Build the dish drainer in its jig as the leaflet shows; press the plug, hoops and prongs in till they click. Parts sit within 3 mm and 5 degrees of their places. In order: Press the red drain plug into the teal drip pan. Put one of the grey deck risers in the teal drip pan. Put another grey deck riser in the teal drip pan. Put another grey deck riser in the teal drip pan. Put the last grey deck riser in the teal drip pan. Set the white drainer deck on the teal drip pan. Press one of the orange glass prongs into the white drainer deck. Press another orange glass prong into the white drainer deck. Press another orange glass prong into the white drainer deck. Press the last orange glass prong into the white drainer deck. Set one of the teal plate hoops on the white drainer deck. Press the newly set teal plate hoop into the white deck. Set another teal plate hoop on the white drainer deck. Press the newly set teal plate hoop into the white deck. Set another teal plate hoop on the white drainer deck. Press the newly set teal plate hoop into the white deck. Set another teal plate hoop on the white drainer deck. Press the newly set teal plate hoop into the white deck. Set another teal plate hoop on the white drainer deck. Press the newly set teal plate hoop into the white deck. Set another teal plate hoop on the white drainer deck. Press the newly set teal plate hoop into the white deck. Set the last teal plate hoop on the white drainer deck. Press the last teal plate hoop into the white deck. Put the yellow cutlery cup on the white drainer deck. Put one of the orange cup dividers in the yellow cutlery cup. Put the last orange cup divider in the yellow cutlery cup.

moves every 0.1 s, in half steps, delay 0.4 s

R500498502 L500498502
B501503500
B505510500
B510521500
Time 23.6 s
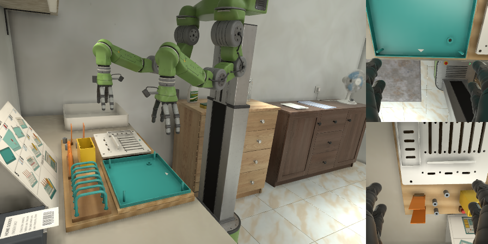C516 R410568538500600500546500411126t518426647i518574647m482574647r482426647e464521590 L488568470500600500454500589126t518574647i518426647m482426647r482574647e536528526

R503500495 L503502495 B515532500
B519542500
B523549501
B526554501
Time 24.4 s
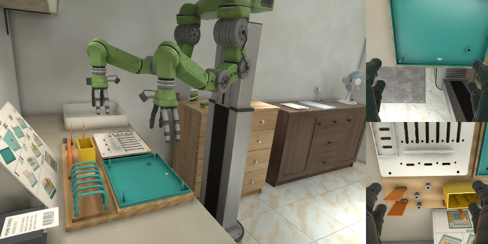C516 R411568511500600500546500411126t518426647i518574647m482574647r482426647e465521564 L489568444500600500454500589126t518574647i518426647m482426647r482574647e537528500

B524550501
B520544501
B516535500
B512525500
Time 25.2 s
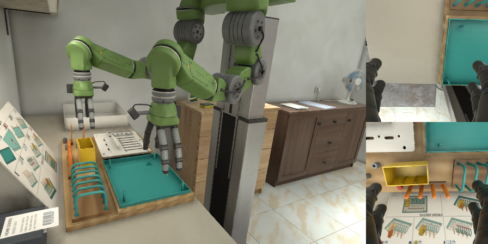C516 R412568468500600501546501411126t518426647i518574647m482574647r482426647e467521523 L491569401500600500454500589126t518574647i518426647m482426647r482574647e539528460

hold
hold
hold
hold
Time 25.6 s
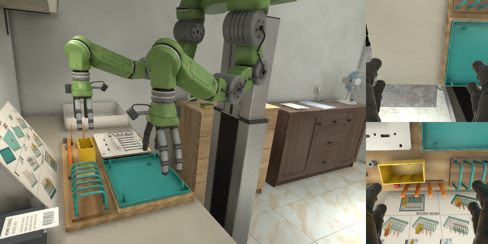C516 R412568467500600500546500411126t518426647i518574647m482574647r482426647e467521520 L491568400500600500454500589126t518574647i518426647m482426647r482574647e539528456

hold
hold
R490498512500508500500t500502500i500498500m500498500r500502500 L522494486
R477498518500518500500t500508500i500492500m500492500r500508500 L544492463e503504485
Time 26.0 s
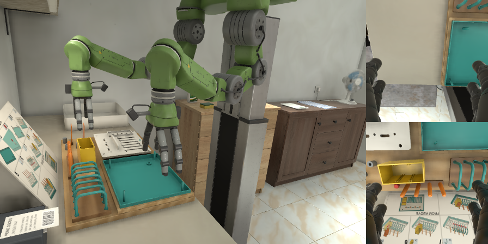C516 R412568466500600500546500411126t518426647i518574647m482574647r482426647e466521519 L491569399500600500454500589126t518574647i518426647m482426647r482574647e539528455

R466496525500528500500t500512500i500488500m500488500r500512500 L566490441
R461498530500534500500t500511500i500489500m500489500r500511500 L579488431
R455496533500536500500t500508500i500489500m500489500r500511500 L586484425
R455496535500536500500t500506500i500489500m500489500r500511500 L588486425
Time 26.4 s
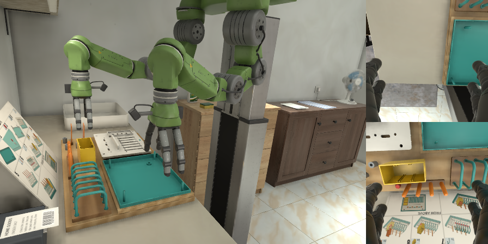C516 R410568468500600500541500409125t518429647i518570647m482570647r482430647e465521519 L495568396500600500454500589126t518574647i518426647m482426647r482574647e539528454

R454494535498536500500t500505500i500489500m500489500r500511500 L588486425
R454496535498536502500t500505500i500489500m500489500r500511500 L586486427
R455496535500536502500t500507500i500489500m500489500r500511500 L584484428
R455496535500536500500t500508500i500489500m500489500r500511500 L579486431
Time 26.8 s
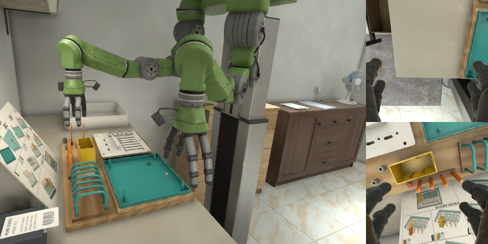C516 R401568474501600500516500401097t518442647i518556647m482556647r482444647e460521521 L512565380500600501454499589126t518574647i518426647m482426647r482574647e541527447

R457496532500536500500t500509500i500489500m500489500r500511500 L563488446e513482461
R459498530500532502500t500509500i500488500m500488500r500512500 L544492463e510480476
R468496526500526502500t500509500i500488500m500488500r500512500 L523494482e506488489
R480498522498518500500t500509500i500487500m500487500r500513500e488496502 L509496496e501502494
